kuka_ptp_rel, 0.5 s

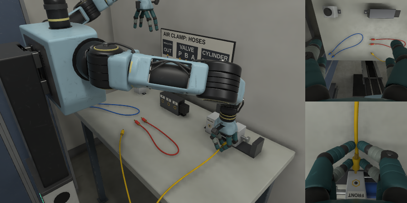R joints 86 58 -119 85 91 -58 -65, 477 -359 49, -1 0 -100, -5 100 1, 1, tips 18 -8 132, 19 9 132, -19 12 131, -19 -12 131. L joints 105 31 -75 70 -85 116 -49, 535 195 446, 0 0 -100, 0 -100 0, 112, tips 19 66 131, 19 -66 131, -19 -66 131, -19 66 131. Torso joints 832. Base. Camera -168 -715 645, 55 68 -48, 77 -64 -3

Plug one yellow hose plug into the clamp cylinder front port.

R: PTP_REL {A1 0.09, A2 -0.02, A3 0.03, A4 0.24, A5 -0.10, A6 -0.11, A7 0.27}
R: GRIP(0.0)
L: PTP_REL {A1 0.00, A2 -0.02, A3 -0.01, A4 -0.06, A5 -0.02, A6 -0.01, A7 -0.04}
